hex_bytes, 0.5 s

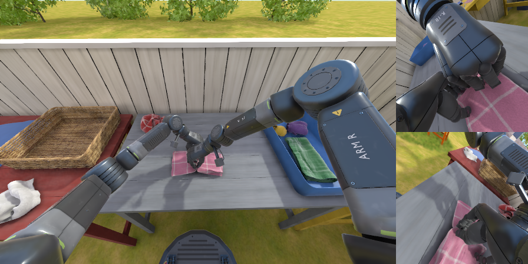R -9 563 328, 1 100 0, -100 1 1, 0, tips 16 39 125, 22 52 126, 5 52 127, -13 47 121, -28 49 109. L -12 584 422, -1 100 0, -100 -1 2, 42, tips 15 -18 124, 21 -75 125, 4 -76 125, -12 -76 122, -28 -78 109. Base. Head 0 43. Camera 1383, 0 71 70, 100 0 0

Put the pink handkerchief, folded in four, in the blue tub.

800800800800800800FFF8008008008008008008008008008008008008008008008037FC83B8008008008E7800800800800800800800800800800800800800800800800800800800800
